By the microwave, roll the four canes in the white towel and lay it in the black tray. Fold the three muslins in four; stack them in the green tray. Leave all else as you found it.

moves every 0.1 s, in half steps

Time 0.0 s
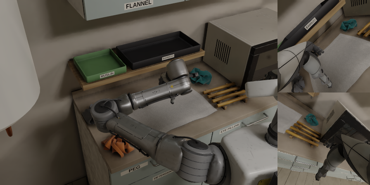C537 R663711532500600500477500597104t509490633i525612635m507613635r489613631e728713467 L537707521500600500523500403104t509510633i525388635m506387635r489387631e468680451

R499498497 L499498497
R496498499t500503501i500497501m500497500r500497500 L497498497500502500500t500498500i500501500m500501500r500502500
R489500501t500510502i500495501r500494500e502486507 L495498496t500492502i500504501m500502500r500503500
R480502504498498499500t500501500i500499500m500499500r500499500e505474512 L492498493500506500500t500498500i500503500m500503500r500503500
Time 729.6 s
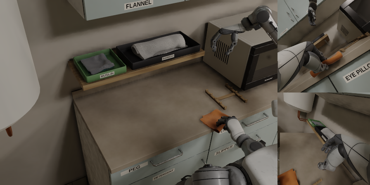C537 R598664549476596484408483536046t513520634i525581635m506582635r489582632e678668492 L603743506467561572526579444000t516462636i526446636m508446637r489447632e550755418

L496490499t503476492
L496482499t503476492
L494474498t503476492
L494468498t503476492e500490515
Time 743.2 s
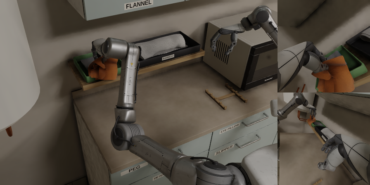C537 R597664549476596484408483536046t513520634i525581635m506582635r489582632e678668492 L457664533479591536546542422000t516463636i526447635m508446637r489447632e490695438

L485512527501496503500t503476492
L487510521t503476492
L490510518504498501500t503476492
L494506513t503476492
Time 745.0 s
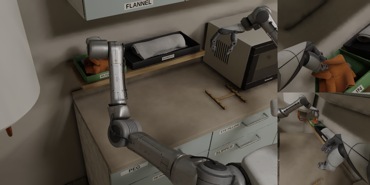C537 R597664549476596484408483536046t513520634i525581635m506582635r489582632e678668492 L450666543489588545522547414000t516463636i526447635m508446637r489447632e487689437

L489488507506534500500t503476492
L492488506504530499500t503476492
L494492504504522501500t503476492
L497490501504514501500t503476492
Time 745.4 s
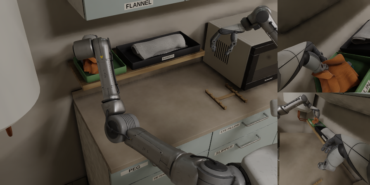C537 R597664549476596484408483536046t513520634i525581635m506582635r489582632e678668492 L448664545498587549504549413000t516463636i526447635m508446637r489447632e485682437

L502494501502508501500t503476492
Lt503476492
Lt503476492
Lt503476492
Lt503476492
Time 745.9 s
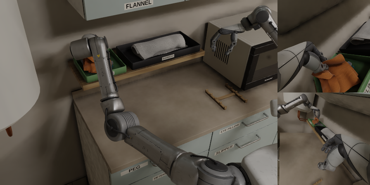C537 R597664549476596484408483536046t513520634i525581635m506582635r489582632e678668492 L448664546500587550500550413000t516463636i526447635m508446637r489447632e485680437

Lt503476492
L504494493t503476492
L507490490504498499500t503476492
L512482483508496501500t503476492
L518474476513496500500t503476492
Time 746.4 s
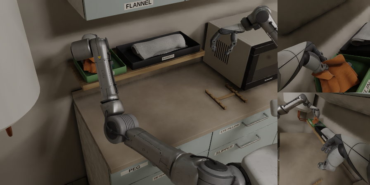C537 R597664549476596484408483536046t513520634i525581635m506582635r489582632e678668492 L449662544499585552501552415000t516463636i526447635m508446637r489447632e484683436

L521470473513494500500t503476492
L523472474513494500500t503476492
L526476477510494501500t503476492
L528480479506494500500t503476492
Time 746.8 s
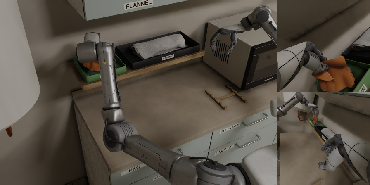C537 R597664549476596484408483536046t513520634i525581635m506582635r489582632e678668492 L453657540496580560505560420000t516463636i526447635m508446637r489447632e483691433

L529482480504492499500t503476492
L531482481504490501500t503476492
L533484483502492501500t503476492
L532486485502492501500t503476492
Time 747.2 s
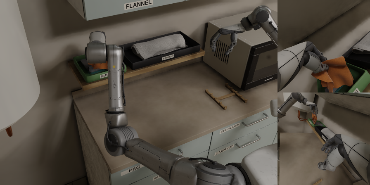C537 R597664549476596484408483536046t513520634i525581635m506582635r489582632e678668492 L458653536493579561510562422000t516463636i526447635m508446637r489447632e484695433

L527488488502494501500t503476492
L520490492502496501500t503476492
L512492495t503476492
L508496496t503476492
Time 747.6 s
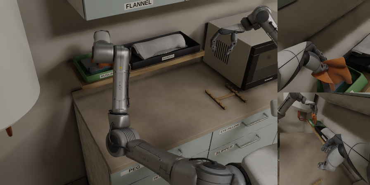C537 R597664549476596484408483536046t513520634i525581635m506582635r489582632e678668492 L462652535490578562512563423000t516463636i526447635m508446637r489447632e485697433

Lt503476492
Lt503476492
Lt503476492
Lt503476492
Lt503476492
Lt503476492
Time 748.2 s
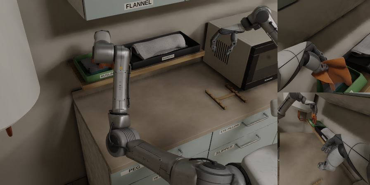C537 R597664549476596484408483536046t513520634i525581635m506582635r489582632e678668492 L463652535490578562512563423000t516463636i526447635m508446637r489447632e485697433

L501496498500496500500t503476492
L501496498500492500500t503476492
L503496499502486501500t503476492
L503494499502478501500t503476492
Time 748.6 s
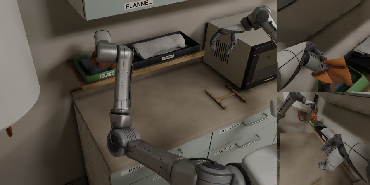C537 R597664549476596484408483536046t513520634i525581635m506582635r489582632e678668492 L462651535487578562516563424000t516463636i526447635m508446637r489447632e486698434

L503494499502470501500t503476492
L501492498502464501500t503476492
L501492498503464503500t503476492
L501492498503466503500t503476492
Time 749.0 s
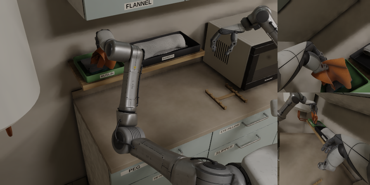C537 R597664549476596484408483536046t513520634i525581635m506582635r489582632e678668492 L461650535471576558535565432000t516463636i526447635m508446637r489447632e490699437

L501494498501470503500t503476492
L503494499502478501500t503476492
L503494497502486501500t503476492
Lt503476492
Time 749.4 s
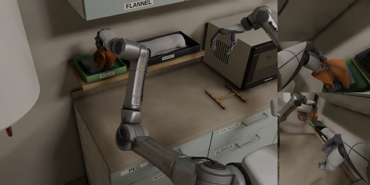C537 R597664549476596484408483536046t513520634i525581635m506582635r489582632e678668492 L461650535462575554544566438000t516463636i526447635m508446637r489447632e493699440

Lt503476492
L501498498t503476492
Lt503476492
Lt503476492
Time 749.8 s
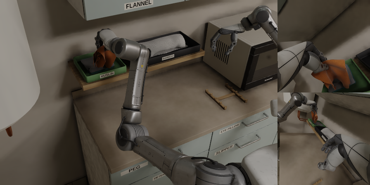C537 R597664549476596484408483536046t513520634i525581635m506582635r489582632e678668492 L461650535462575554544566438000t516463636i526447635m508446637r489447632e494699441

Lt503476492
Lt503476492
Lt503476492
Lt503476492
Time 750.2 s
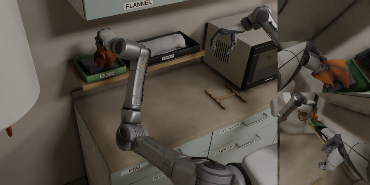C537 R597664549476596484408483536046t513520634i525581635m506582635r489582632e678668492 L461650535462575554543566438000t516463636i526447635m508446637r489447632e494699441

Lt503476492
Lt503476492
Lt503476492
Lt503476492
Lt503476492
L501498496498500499500t503476492
L502500492495500496500t503476492
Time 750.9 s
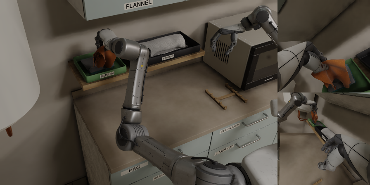C537 R597664549476596484408483536046t513520634i525581635m506582635r489582632e678668492 L461650535463576553544565438000t516463636i526447635m508446637r489447632e493698441

L503500490490500493500t503476492
L506502487484500491500t503476492
L505504485482500490500t503476492
L504506487485500489500t503476492
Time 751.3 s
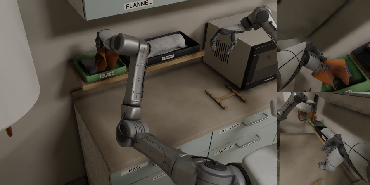C537 R597664549476596484408483536046t513520634i525581635m506582635r489582632e678668492 L461651532468584545548555431000t516463636i526447635m508446637r489447632e494695442

L502508492490500493500t503476492
L498512499495500496500t503476492
L494514504496500499500t503476492
L491514508t503476492
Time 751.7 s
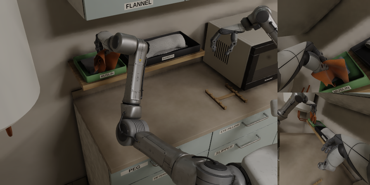C537 R597664549476596484408483536046t513520634i525581635m506582635r489582632e678668492 L461654533471586541549550429000t516463636i526447635m508446637r489447632e494694443

L491514510498500499500t503476492
L489514513t503476492
L486514517502502501500t503476492
L485512520t503476492
